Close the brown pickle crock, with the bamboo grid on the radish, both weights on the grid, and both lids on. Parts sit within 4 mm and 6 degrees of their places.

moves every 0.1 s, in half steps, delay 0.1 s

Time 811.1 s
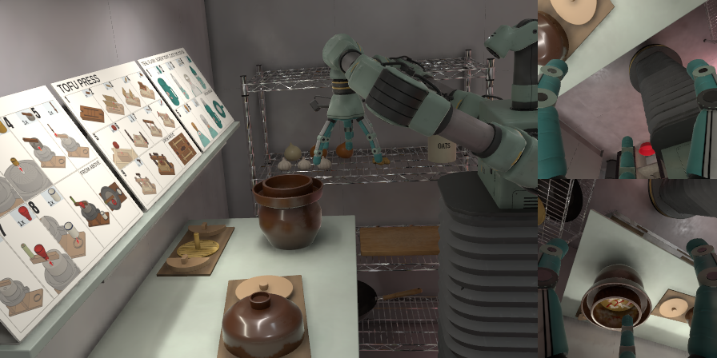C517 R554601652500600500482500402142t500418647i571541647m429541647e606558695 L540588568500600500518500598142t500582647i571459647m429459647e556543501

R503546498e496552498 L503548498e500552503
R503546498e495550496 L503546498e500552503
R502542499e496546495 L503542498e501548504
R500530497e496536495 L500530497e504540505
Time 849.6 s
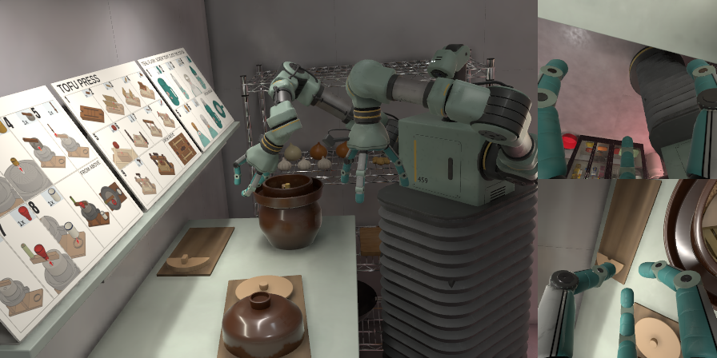C517 R471620618446580527576559474033t500475647i522512646m479512647e513552669 L548600544500600500443500582142t500582647i571459647m429459647e607556509

R455546474483420490500
R458546477480422490500e478578587
R457548480478422494500e484582585
R455552484477424500500
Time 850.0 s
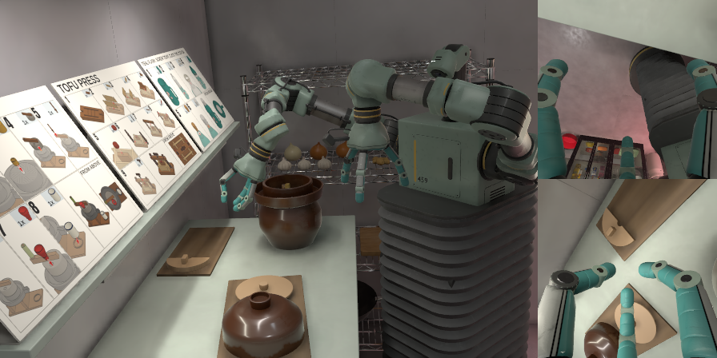C517 R462629612447585492584553509033t500475647i522512646m479512647e508564682 L548600545500600500443500582142t500582647i571459647m429459647e607556509

R456552491478432507500
R458548497477442512500
R464542502476454515500
R468538504478462517500
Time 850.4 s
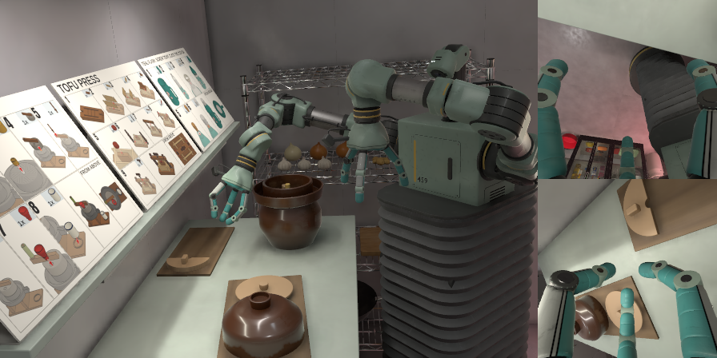C517 R454638609454580461573559534033t500475647i522512646m479512647e507579696 L548600545500600500443500582142t500582647i571459647m429459647e607556509

R469532506478470517500
R469530506479472516500
R470528507479474516500
R469528508482474516500
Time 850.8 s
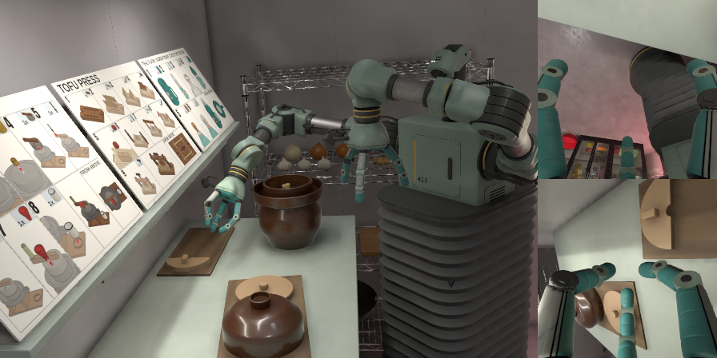C517 R448644609456569442559570539033t500475647i522512646m479512647e507589703 L548600545500600500443500582142t500582647i571459647m429459647e607556509

R469526508485478514500
R470522507487480512500
R474518505490482510500
R476514505493482508500
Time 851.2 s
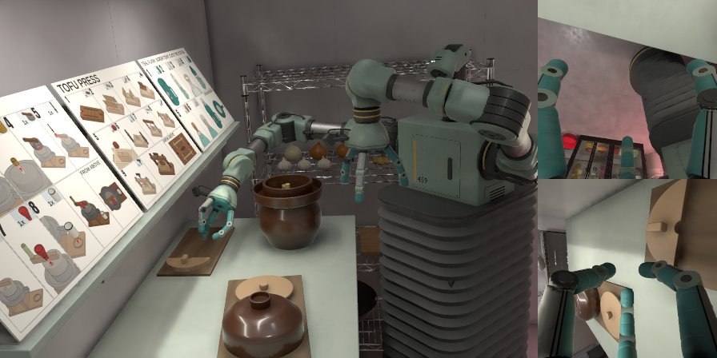C517 R442649610460560430548578540033t500475647i522512646m479512647e508596706 L548600545500600500443500582142t500582647i571459647m429459647e607556509

R475512504498480507500
R472512503500478507500
R470514503503476508500
R464512502509472508500
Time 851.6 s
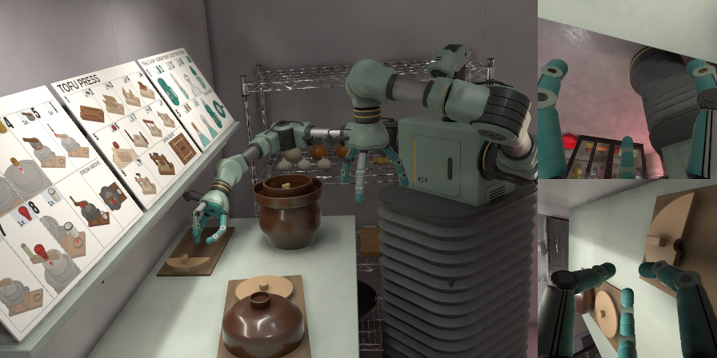C517 R437651611466557425540581544033t500475647i522512646m479512647e507603704 L548600545500600500443500582142t500582647i571459647m429459647e607556509

R461512502518468507500
R457512500523468508500
R460512497528470507500
R466510495526474508500
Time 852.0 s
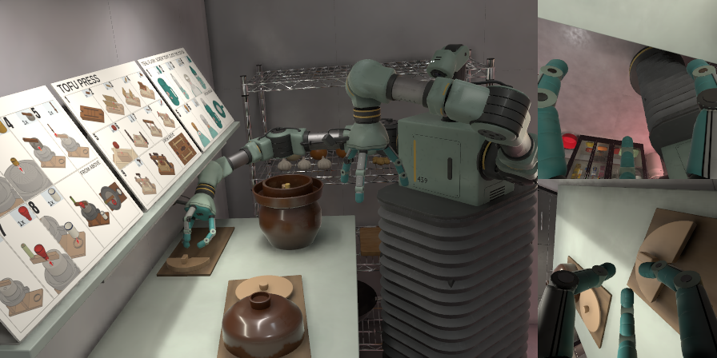C517 R429655611478564426527577558033t500475647i522512646m479512647e502607694 L548600545500600500443500582142t500582647i571459647m429459647e607556509

R476508495522482506500
R488508497516490505500
R496504498
R502500499504498502500
